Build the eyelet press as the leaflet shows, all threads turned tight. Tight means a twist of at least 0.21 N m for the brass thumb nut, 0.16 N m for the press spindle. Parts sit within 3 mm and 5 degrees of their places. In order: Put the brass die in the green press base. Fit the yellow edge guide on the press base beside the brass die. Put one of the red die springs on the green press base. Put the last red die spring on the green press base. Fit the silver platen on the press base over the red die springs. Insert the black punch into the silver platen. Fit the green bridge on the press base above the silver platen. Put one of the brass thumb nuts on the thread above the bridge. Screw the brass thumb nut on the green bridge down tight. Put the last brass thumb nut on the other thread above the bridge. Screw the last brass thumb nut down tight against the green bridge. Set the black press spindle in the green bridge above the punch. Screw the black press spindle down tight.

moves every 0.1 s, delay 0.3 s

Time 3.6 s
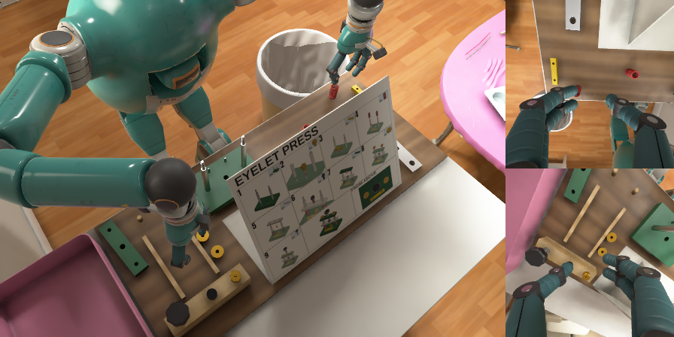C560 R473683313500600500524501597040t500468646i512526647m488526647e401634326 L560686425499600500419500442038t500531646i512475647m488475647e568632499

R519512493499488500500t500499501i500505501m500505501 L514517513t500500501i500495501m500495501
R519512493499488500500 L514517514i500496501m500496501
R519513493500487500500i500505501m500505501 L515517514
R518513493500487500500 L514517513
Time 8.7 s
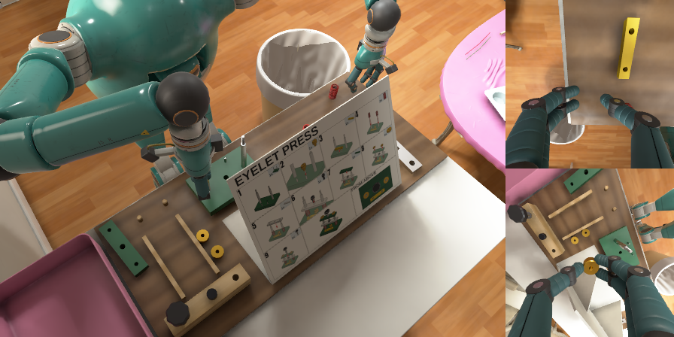C560 R478662339501600499478501598015t500483645i512515647m488515647e407625330 L579715442500600500418500443030t500524645i512477647m488477647e563636513

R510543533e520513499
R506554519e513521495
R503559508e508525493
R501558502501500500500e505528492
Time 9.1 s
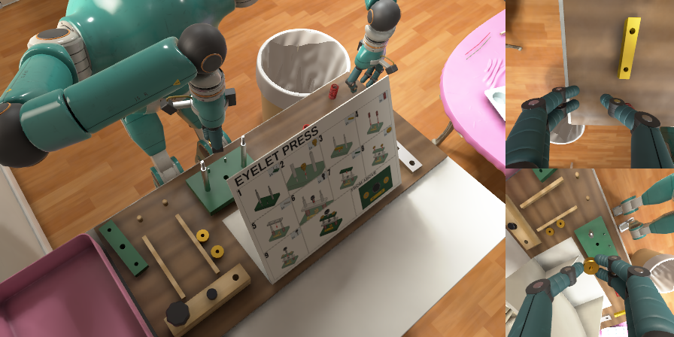C560 R484668364500600499479502598015t500483645i512515647m488515647e419623332 L579716442500600500418500443030t500524645i512477647m488477647e563636512

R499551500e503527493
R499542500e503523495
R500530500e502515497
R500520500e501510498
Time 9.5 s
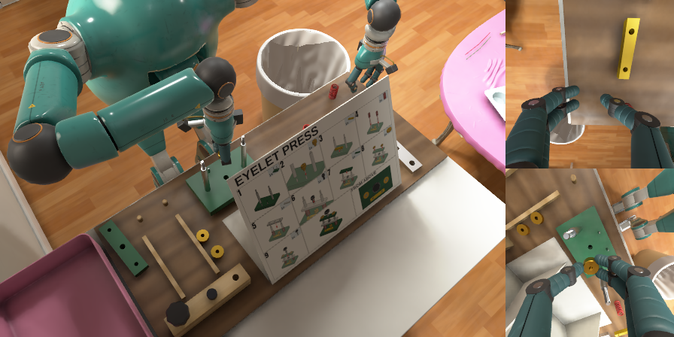C560 R486691367500600499479501598015t500483645i512515647m488515647e422632330 L579715442500600500418500443030t500524645i512477647m488477647e563636513

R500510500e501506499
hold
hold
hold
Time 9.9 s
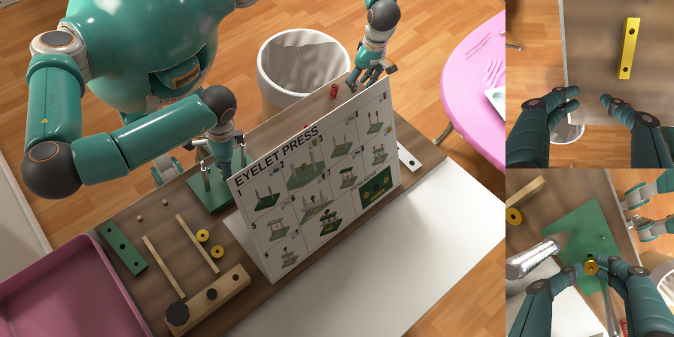C560 R485706367500600500479500598015t500483645i512515647m488515647e423640328 L579716442500600500418500443030t500524645i512477647m488477647e563636513

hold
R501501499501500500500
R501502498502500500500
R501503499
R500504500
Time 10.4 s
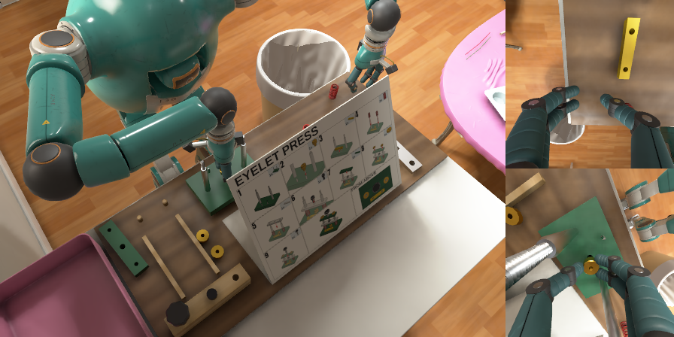C560 R485706367500600500479500598015t500483645i512515647m488515647e423640328 L579716442500600500418500443030t500524645i512477647m488477647e563636512

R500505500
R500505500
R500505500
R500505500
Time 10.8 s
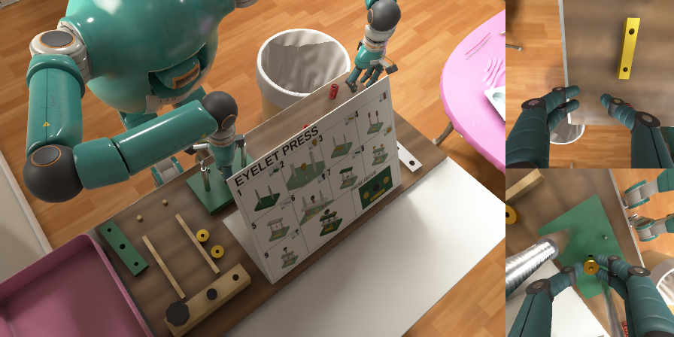C560 R486708367500600501479499598015t500483645i512515647m488515647e422642328 L579716442500600500418500443030t500524645i512477647m488477647e563636513

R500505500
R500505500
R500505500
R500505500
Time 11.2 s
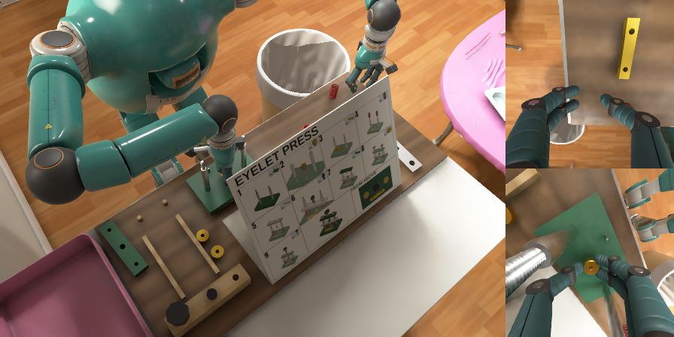C560 R486710367500600501479499598015t500483645i512515647m488515647e423643328 L579716442500600500418500443030t500524645i512477647m488477647e563636513

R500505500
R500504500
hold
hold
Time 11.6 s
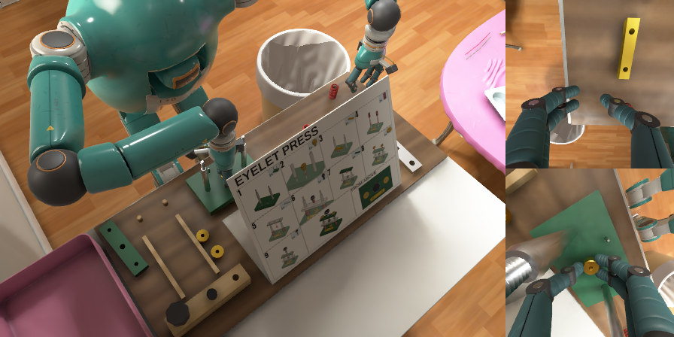C560 R486713367500600501479499598015t500483645i512515647m488515647e423645327 L579716442500600500418500443030t500524645i512477647m488477647e563636513

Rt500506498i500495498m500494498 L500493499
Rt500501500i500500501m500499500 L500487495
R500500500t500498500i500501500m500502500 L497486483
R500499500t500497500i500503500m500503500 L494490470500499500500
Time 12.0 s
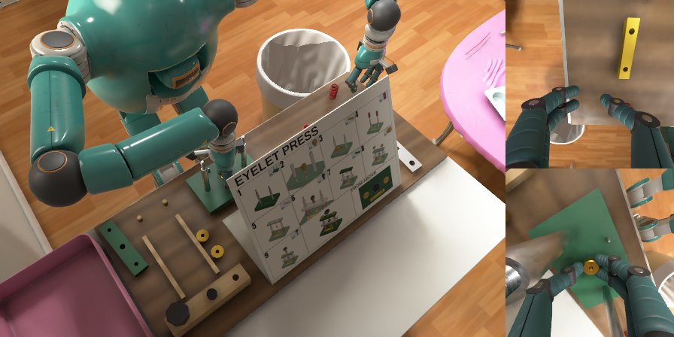C560 R486713367500600501479499598014t500484645i512515646m488515647e423645327 L579715442499600500418500443030t500524645i512477647m488477647e563636513

R500493500t500496500i500504500m500504500 L494499463500498500500
R500484500t500494500i500507500m500507500 L494507464
R500473500t500496500m500505500e496483502 L496513477500499500500
R499463500e496477503 L498516491e504500487
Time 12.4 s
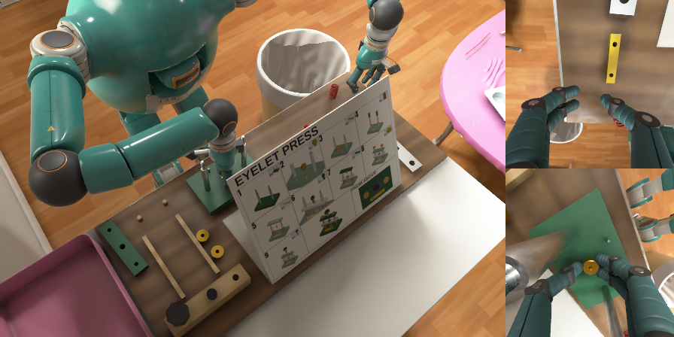C560 R486713367500600501479499598019t500481645i512517647m488517647e423645327 L577710435500600500419500442030t500524645i512477647m488477647e566636507

R499452499e495473505 L499511499
R498445496 L500503500
R494445486500501501500
R488450475500504501500
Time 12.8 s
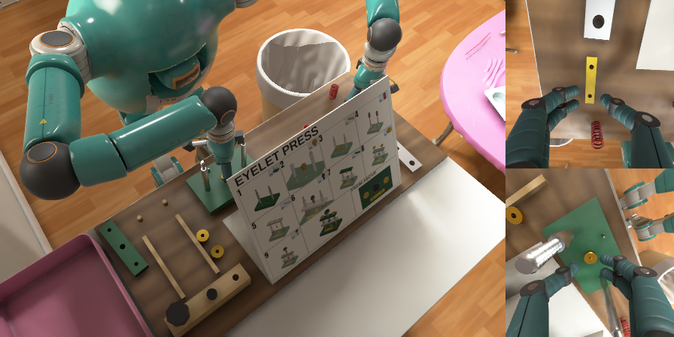C560 R486702367500600501479499598030t500476645i512523647m488523647e422638328 L575715425499600500420500440030t500524645i512477647m488477647e570637497

R482464461500508500500
R478480451499511500500e464494497
R478496445499512501500e465502496
R482505443499512501500e472507496
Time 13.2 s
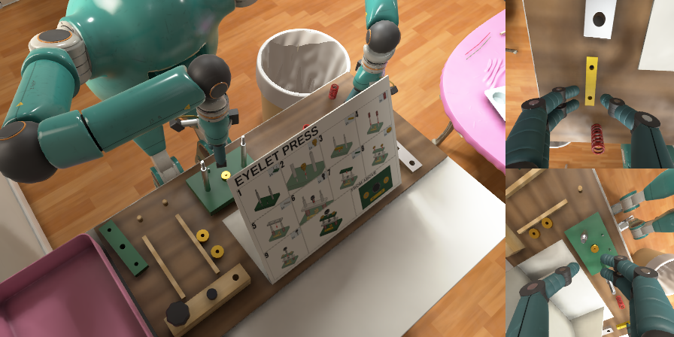C560 R483678361500600501482499598030t500476645i512524647m488523647e415628330 L575716425500600500420500441030t500524645i512477647m488477647e570636497

R490514443499512500500e482511496
R498521444499512500500e492513496
R505527446499511501500e505514496
R511529448499510500500e514514496
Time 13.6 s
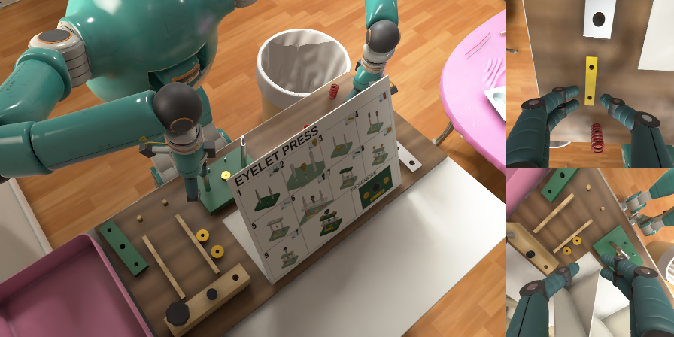C560 R473674338500600501500499600030t500476645i512524647m488523647e400628328 L575716425500600500420500441030t500524645i512477647m488477647e570636497

R516531450499510500500
R517533453499509500500
R515532462499507499500
R512530471498506499500
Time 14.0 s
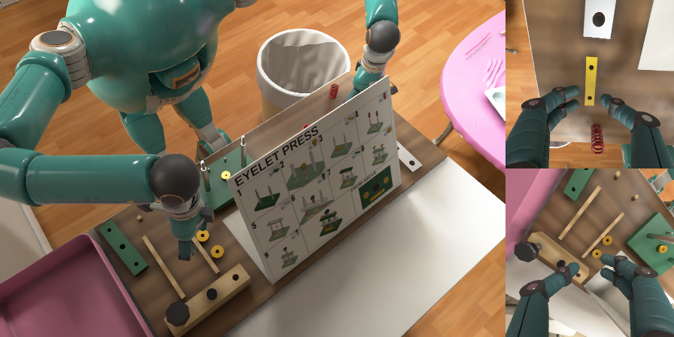C560 R474687311499600501519499598030t500476645i512524647m488523647e404636326 L575716425500600500420500441030t500524645i512477647m488477647e570636497

R507526483
R503520494499501500500
R501511499
hold
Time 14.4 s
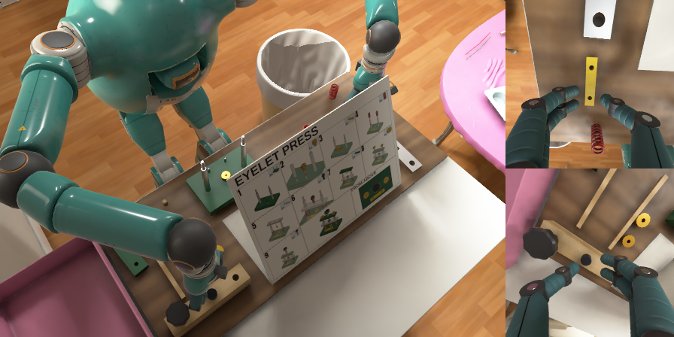C560 R479699296500600500528500596030t500476645i512524647m488523647e411642325 L575716425500600500420500441030t500524645i512477647m488477647e570636497

R501500501
hold
hold
hold
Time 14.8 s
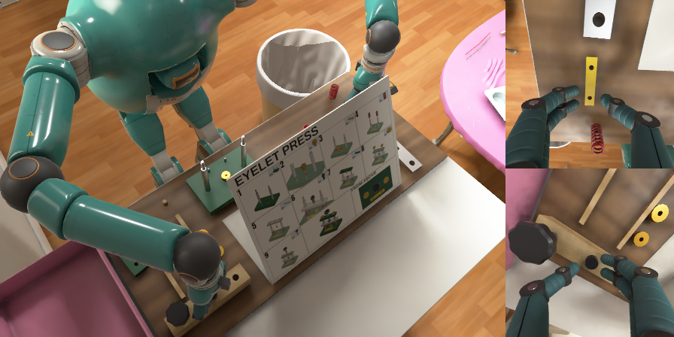C560 R480704295500600500529501596030t500476645i512524647m488523647e412645325 L575716425500600500420500441030t500524645i512477647m488477647e570636497

L500505500t500499500i500502500m500502500
L500510500t500492498i500506498m500506498
L500510500t500498499i500502499m500502499
L500507500t500491497i500507498m500507498
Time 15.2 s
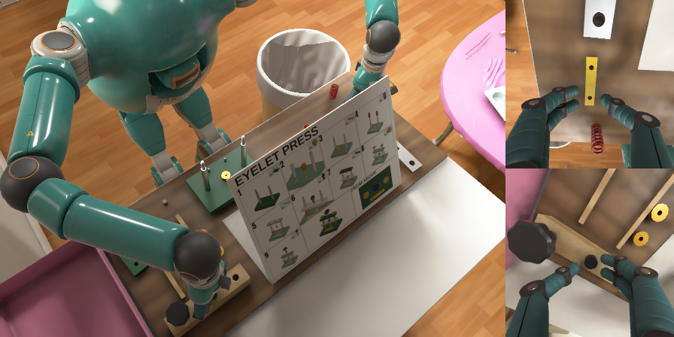C560 R480704295500600499529501596030t500476645i512524647m488523647e412645325 L575717425500600500420500441030t500524645i512477647m488477647e570637496

Lt500500501i500500501m500500501
L500501500t500495499i500504499m500504499
Lt500504502i500497501m500497501
hold
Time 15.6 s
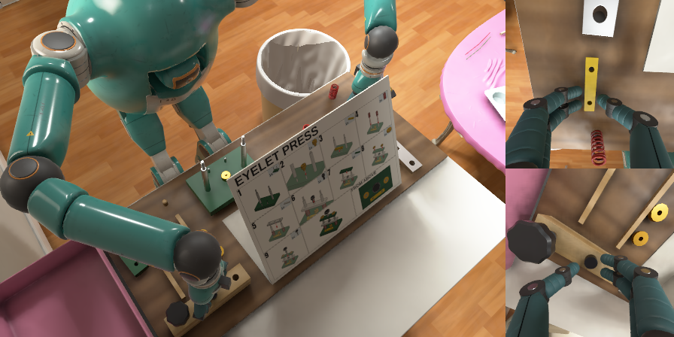C560 R480704295500600499529501596030t500476645i512524647m488523647e412645325 L575720425500600500420500441018t500518643i512482645m488482645e570637496

Lt500500501i500501501m500501501
Lt500497501i500503501m500503501
hold
Lt500496500i500504500m500504500
Lt500495500i500505500m500505500
